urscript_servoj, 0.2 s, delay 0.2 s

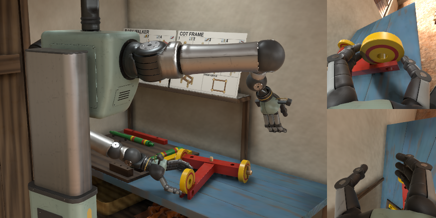R joints 111 76 -120 107 -54 -31 -59, 604 -509 303, 59 -29 -76, -79 3 -62, 65, tips 0 -42 145, 23 41 147, 0 41 147, -23 41 147. L joints 22 22 -82 91 -1 -3 80, 359 -196 67, 26 -91 -33, -83 -4 -55, 92, tips 0 56 145, 23 -51 147, 0 -53 147, -23 -78 145. Torso joints 826. Base. Camera -1014 -947 731, 83 51 -23, 53 -85 0
servoj([1.9343, 1.3212, -2.1017, 1.8731, -0.9384, -0.5493, -1.0295]) # right
rq_move(123) # right
set_thumb([0.000, -0.042, 0.145]) # right
set_index([0.023, 0.041, 0.147]) # right
set_middle([0.000, 0.041, 0.147]) # right
set_ring([-0.023, 0.041, 0.147]) # right
servoj([0.3755, 0.3896, -1.4397, 1.5964, -0.0098, -0.0499, 1.3929]) # left
rq_move(69) # left
set_thumb([0.000, 0.056, 0.145]) # left
set_index([0.023, -0.051, 0.147]) # left
set_middle([0.000, -0.053, 0.147]) # left
set_ring([-0.023, -0.078, 0.145]) # left
set_torso([0.826])
set_base([0.000, 0.000, 0.0000])

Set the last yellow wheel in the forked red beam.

rq_move(121) # right
set_thumb([0.000, -0.043, 0.145]) # right
set_ring([-0.023, 0.040, 0.147]) # right
servoj([0.3671, 0.3761, -1.4409, 1.5584, -0.0055, -0.0249, 1.3833]) # left
rq_move(99) # left
set_thumb([0.000, 0.028, 0.143]) # left
set_index([0.023, -0.029, 0.145]) # left
set_middle([0.000, -0.031, 0.146]) # left
